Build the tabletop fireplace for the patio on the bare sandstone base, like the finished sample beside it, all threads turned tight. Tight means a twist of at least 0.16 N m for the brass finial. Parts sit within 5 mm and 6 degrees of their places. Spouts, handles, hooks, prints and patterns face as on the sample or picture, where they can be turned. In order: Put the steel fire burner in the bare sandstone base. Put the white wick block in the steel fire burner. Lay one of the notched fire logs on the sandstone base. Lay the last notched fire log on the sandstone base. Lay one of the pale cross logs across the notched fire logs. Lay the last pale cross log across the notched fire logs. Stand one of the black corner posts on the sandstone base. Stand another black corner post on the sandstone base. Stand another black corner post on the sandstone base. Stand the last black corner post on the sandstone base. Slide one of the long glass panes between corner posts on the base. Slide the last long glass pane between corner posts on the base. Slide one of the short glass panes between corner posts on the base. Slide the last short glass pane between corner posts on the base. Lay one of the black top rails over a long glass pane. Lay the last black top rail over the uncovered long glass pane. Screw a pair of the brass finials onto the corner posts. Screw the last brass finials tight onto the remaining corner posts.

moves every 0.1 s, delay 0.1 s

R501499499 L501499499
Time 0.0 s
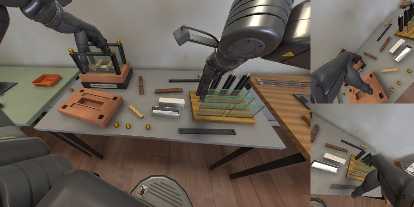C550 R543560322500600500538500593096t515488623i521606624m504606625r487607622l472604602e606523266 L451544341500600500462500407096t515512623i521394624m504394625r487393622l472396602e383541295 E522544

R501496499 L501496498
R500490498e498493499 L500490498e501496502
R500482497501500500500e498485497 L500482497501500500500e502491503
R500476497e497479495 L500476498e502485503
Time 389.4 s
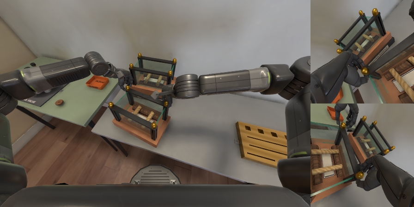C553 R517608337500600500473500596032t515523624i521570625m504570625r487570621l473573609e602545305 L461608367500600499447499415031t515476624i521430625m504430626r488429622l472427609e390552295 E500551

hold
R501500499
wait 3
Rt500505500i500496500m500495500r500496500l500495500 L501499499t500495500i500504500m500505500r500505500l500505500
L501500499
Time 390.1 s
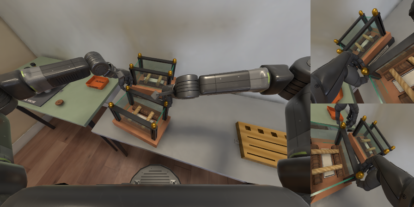C553 R517608337500600500473500596030t515524624i521569625m504569625r487570621l473572609e602545304 L462608367500600499447499415030t515476624i521431625m504431626r488430622l472428609e390552295 E500551

Rt500505500i500495500m500495500r500496500l500495500 Lt500495500i500504500m500506500l500505500
Rt500504500i500495500m500495500r500496500l500495500 Lt499500500i500504500m500506500r500505500l500505500
Rt500499500i500495500m500495500r500496500l500495500 Lt500501500i500504500m500506500r500505500l500505500
Rt500499500i500501500m500495500r500496500l500495500 Li500499500m500506500l501505500
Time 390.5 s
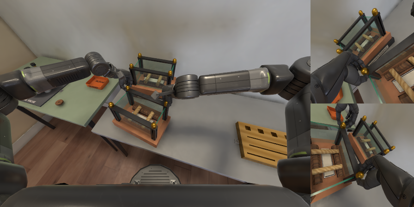C553 R517608337500600500473500596022t515527625i521565626m504563626r487564621l472565609e602545305 L462608367500600499447500415022t515474625i521435625m504438626r488437622l472435609e390552295 E500551

Rt500505498i500497499m500499499r500494500l500495500 Lm500506500r500505500l501505500
R500499499500501500500t501517496i499493498m500498499 L500499498500501501500t500494499i499502500m500502499r500505500l500505500
R500499498500508500500t502522493i499489497m500497498e494497504 L500499498500508500500t501485497i499508499m501503498
R500498499501515500500t502520494 L501499499500515500500t501482495i499510498m501503497
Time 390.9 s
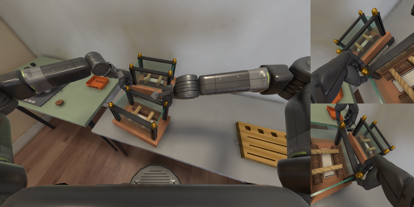C553 R517608337500600499474501597019t515529624i521564625m504562625r487559621l472560609e602545305 L461608367499600499446499416021t515473625i521435625m503440626r488442622l472441609e390552295 E500551

R500498500501519500500t503520494i500489497m500495498 L501499500500519500500m501506497
R500498500500519500500i500488496m500494497r500499500 L501499499500520500500t500483494i500511496m500507497
R501498499500519500500t506522493i499487496m500493497 L501498499500519500500
R501498499500519500500t508525492i499486496m501492497e482498508 L502498499500518500500t498483494i500512496
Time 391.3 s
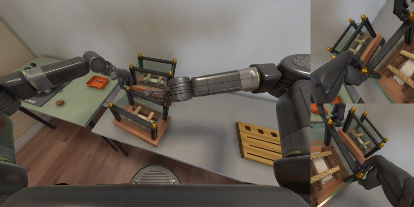C553 R517609337500600500499500600018t511530624i522563625m504563625r487558621l472560609e597545308 L461609367500600499426499433017t518470624i521435626m504441625r488443622l472442609e391554295 E500551

R501498499500513500500t509525491i498486495 L502498498500512500500t497480493i500514495
Lt497478492i499515495m501505497
Rt511525491m500491496 Lt497477491i499516495m501506497
L502497498500501500500t496477491
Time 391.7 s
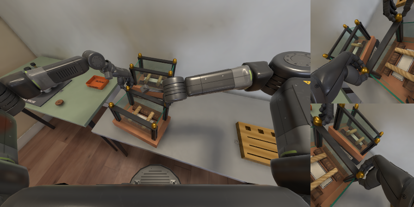C553 R518608337500600500514500599017t510531624i522563625m504563625r487557621l472560609e592545310 L462609367500600499418499443016t519469624i521435625m504442625r488443622l472442609e392555296 E500551

Rt512525491
hold
Rt513525491
Lt495478492
hold
R502497499
Rt512526490 Lt494478491
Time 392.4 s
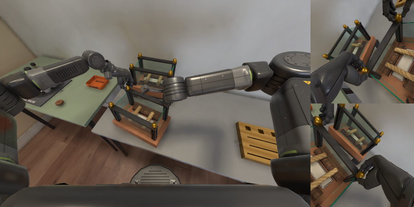C553 R518608337500600500513500599017t512530624i521563625m503563625r487557621l472560609e592545310 L462609367500600499417500444016t518469624i520435625m504442625r488443622l472442609e392555296 E500551

hold
hold
R502497499501503500500 L501498498500508501500
R502497499501505500500t507525491 L502498498500516501500
